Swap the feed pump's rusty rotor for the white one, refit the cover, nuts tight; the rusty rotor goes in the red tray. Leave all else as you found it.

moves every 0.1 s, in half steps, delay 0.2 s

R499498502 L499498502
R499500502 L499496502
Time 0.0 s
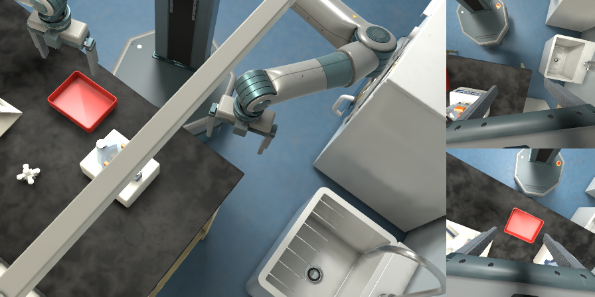C566 R434771421500600500595500469128e362716464 L545770370500600500595500470128e618715412

Re501500498 L499492502e497494496
L498484504e498486499
Re498494499 L498476504e496480498
Re496492498 L500470504e497474496
Re497488496 L501464503e495468496
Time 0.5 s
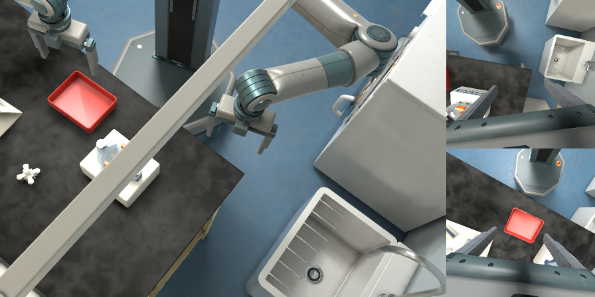C566 R434771421500600500595500469128e362716464 L545768370500600500595500470128e618714412

Re497486496 L499458502e497460496
Re497484496 L499454502e495456496
Re496482498 L499450502e495452496
Re496480498 L498446504e495448496
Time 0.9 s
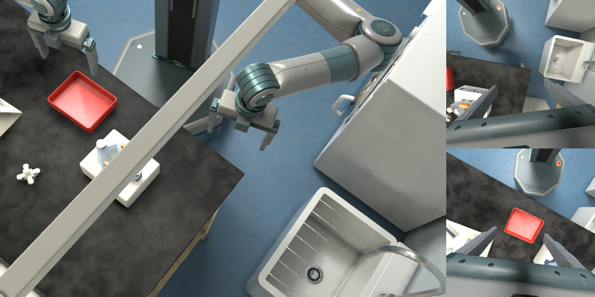C566 R434771421500600500595500469128e362713464 L545762370500600500595500470128e618707412

Re496482498 L498444504e496446498
Re497484496 L498442504e495448497
Re499484497 L499442502e495450497
Re499484497 L499444502e495454496
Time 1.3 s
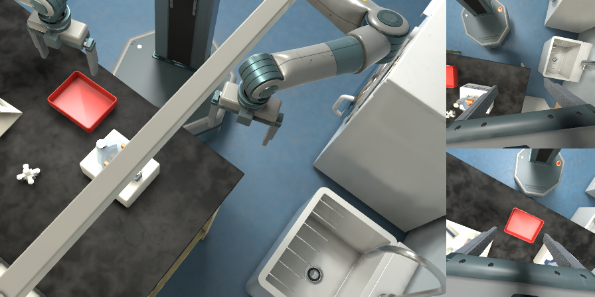C566 R434771421500600500595500469128e361710464 L545754370500600500595500470128e618701412

Re498480499 L499446502e495452496
Re498480499 L500450504e497450496
Re498480499 L500456504e497452496
Re498484499 L500462504e497458496
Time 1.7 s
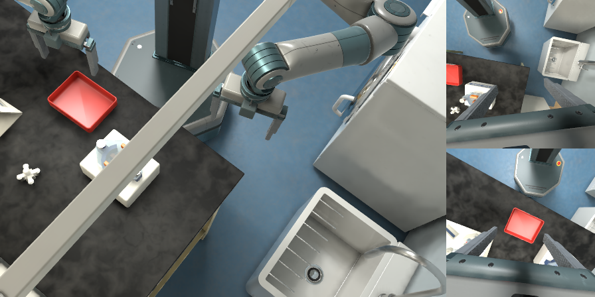C566 R434771421500600500595500469128e361706463 L545744370500600500595500470128e618690412

L499468502e495470496
L499474502e495480496
L499482502e496484498
R499496502 Le495490497
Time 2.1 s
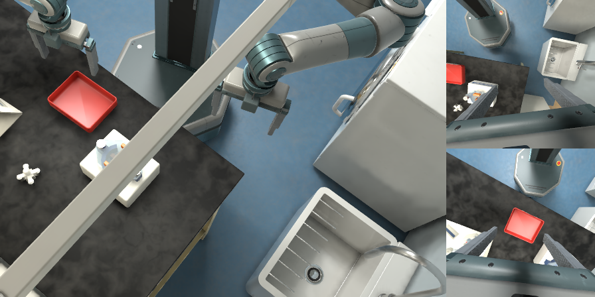C566 R434771421500600500595500469128e361703463 L545739370500600500595500470128e618685411

hold
hold
hold
hold
R502498496500518500460 L516496503
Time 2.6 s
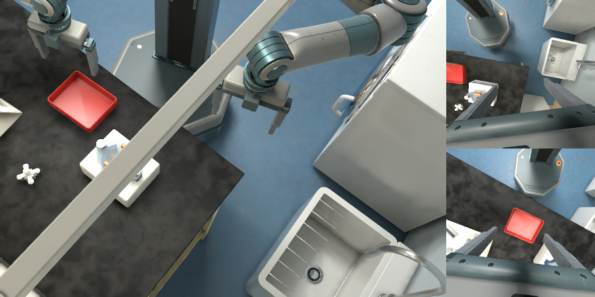C566 R434771421500600500595500469128e361703463 L545737370500600500595500470128e618683412

R506498487500536500460 L537496507
R514500476500554500460 L566496510
R519500467500566500460 L590498513
R524502456499574502473 L609498513
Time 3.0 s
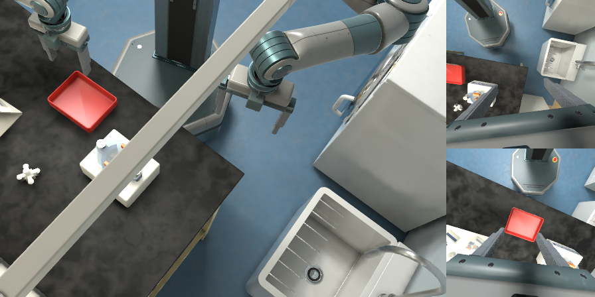C566 R435771419500600501589500455073e362703462 L550737371500600500595500470128e622684414

R526502448499582502500 L618498513
R529504441497588501500e543500457 L617498515
R531504437498594499500e545498458 L611498514e540510542
R532504435498598499500 L591496514498500499500e545518549
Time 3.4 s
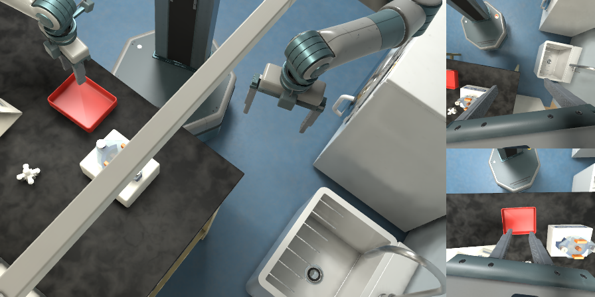C566 R440772411499600501560501420046e368703456 L569737372499600500595501470128e634688424

R531504437498602499500 L568498511e533514538
R530502434497604501500 L540496509e518508522
R532502435497606501500 L518496504e505500507
R530504434497606501500 Le497500496
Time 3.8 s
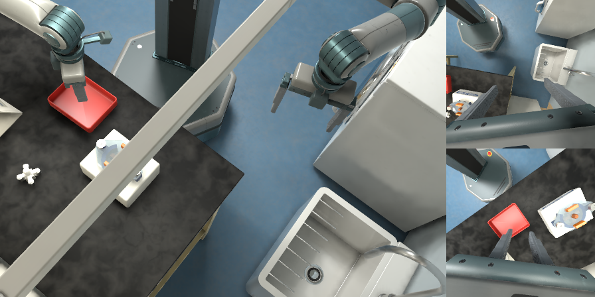C566 R444773401500600501513501401046e374703450 L581737374499600500595500470128e640690431

R532506435498604499500
R532506435498602499500 L498498504
R532508435498598499500
R531508437497594501500
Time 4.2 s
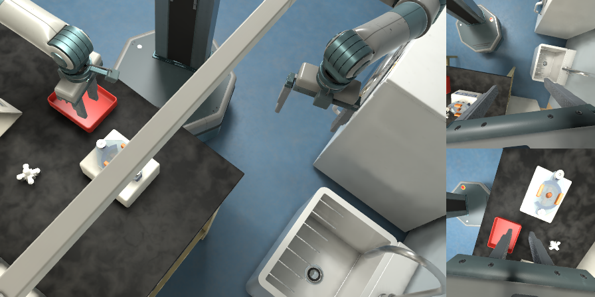C566 R450774388500600501448501415046e385704442 L583737374500600500595500470128e641691433

R530512439497588501500
R527514444497582501500
R523516453498574499500
R518516464498562499500
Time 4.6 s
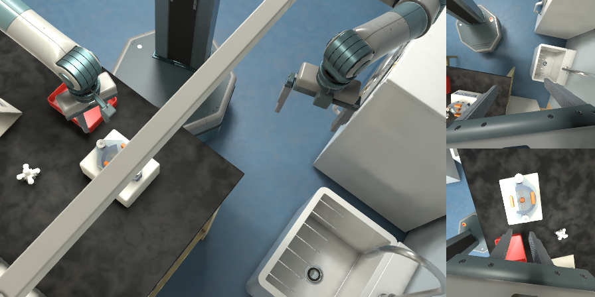C566 R456776378500600501412500453046e395706437 L583737374500600499595500470128e641691433

R512516475498550499500
R507514486497532501500
R503510495
hold
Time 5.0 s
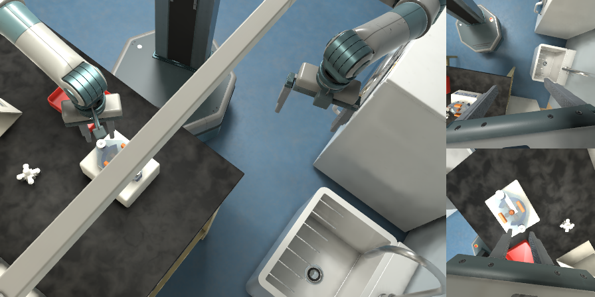C566 R459779372500600501401500483046e400708434 L583737374500600500595500470128e641691433

R499502502500500500500
hold
hold
hold
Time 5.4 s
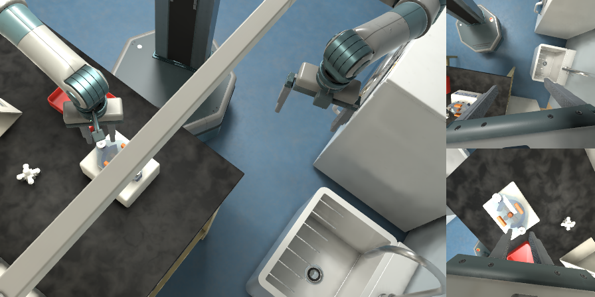C566 R459780372500600501401500485046e401708434 L583737374500600500595500470128e641691433

hold
hold
R498496504 L498496504
R497494505 L497494505
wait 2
R498498504
hold
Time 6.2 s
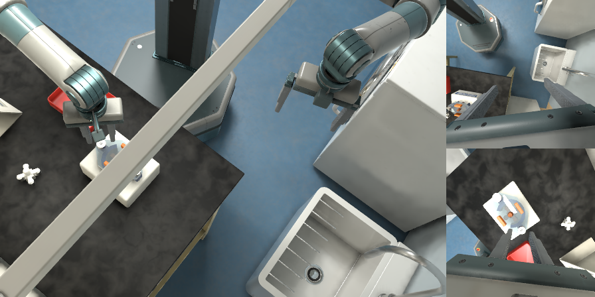C566 R459780372500600501401500485046e400708434 L582737374500600500595500470128e641691433

hold
R496512500500500500492
R494526499
R494540499
R496542500
R498536504
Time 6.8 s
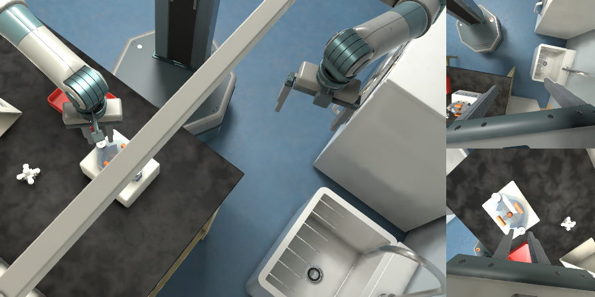C566 R458781372500600501401500485038e401709434 L582737374500600500595500470128e641691433

R498528504
hold
hold
hold
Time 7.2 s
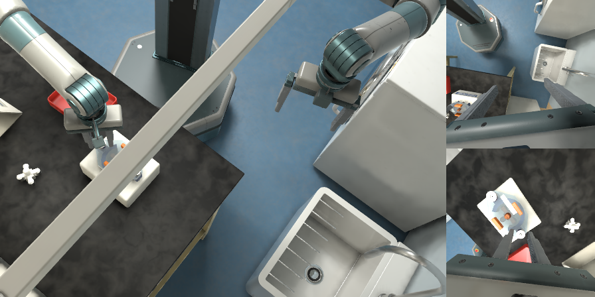C566 R458788372500600501401500485038e401713434 L582737374500600500595500470128e641691433

R499498502498500499476
hold
hold
hold
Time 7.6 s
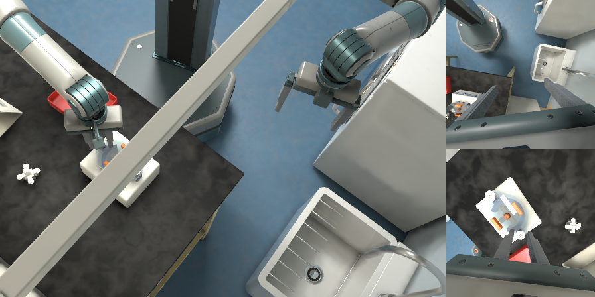C566 R458789371500600501401500485023e401713434 L582737374500600500595500470128e641691433

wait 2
R499498502500456500500
R499498502500412500500
R499498502500376500500
R499498502500366500500
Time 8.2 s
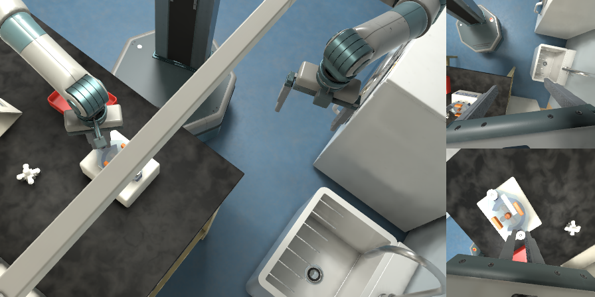C566 R458789371500600501404500474023e401713434 L582737374500600500595500470128e641691433

R499498502500362500500
R501498503500362500500
R501498503500362500500
R501498503500362500500
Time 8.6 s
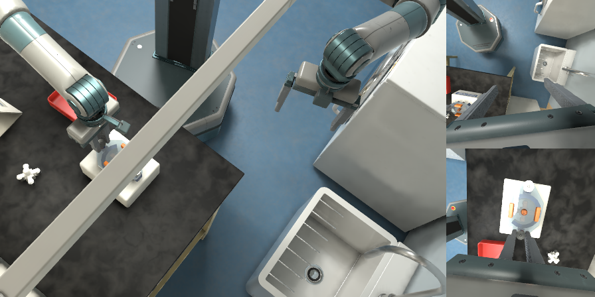C566 R458789371499600500449500414023e401713434 L582737374500600500595500470128e641691433

R501498503500360500500
R501498503500360500500
R500498504500360500500
R500498504500362500500
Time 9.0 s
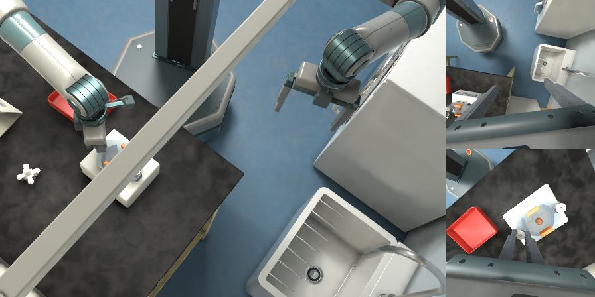C566 R458789371499600500536500407023e401712434 L582737374500600500595500470128e641691433

R500498504500362500500
R502498505500362500500
R500498504500362500500
R500498504500362500500
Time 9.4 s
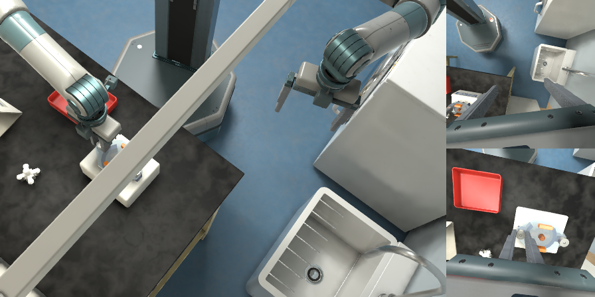C566 R458789371500600499592500460023e400711434 L582737374500600500595500470128e641691433

R500498504500362500500
R500498504500368500500
R500498504500406500500
R500498504500448500500
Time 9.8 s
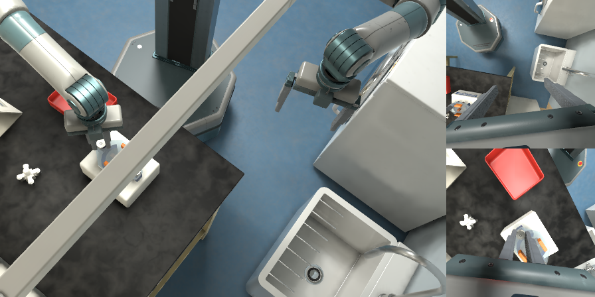C566 R458789371500600500593500538023e400711434 L583737374500600500595500470128e642691433

hold
hold
hold
hold
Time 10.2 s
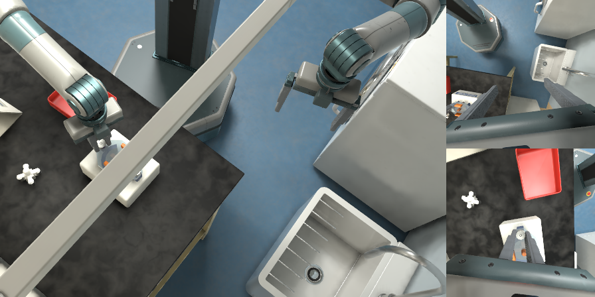C566 R458789371500600500582500558023e401711434 L582737374500600500595500470128e641691433

R498498504500502500510
R498498504500510500500
R498498504500548500500
R498498504500592500500
R498498504500626500500
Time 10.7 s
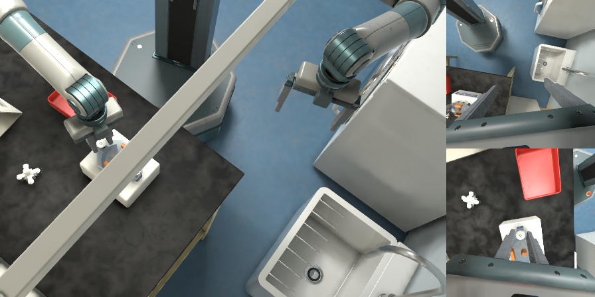C566 R458789371500600500584500555033e401711434 L582737374500600500595500470128e641691433

R498498504500640500500
R499498502500642500500
R499498502500642500500
R499498502500644500500
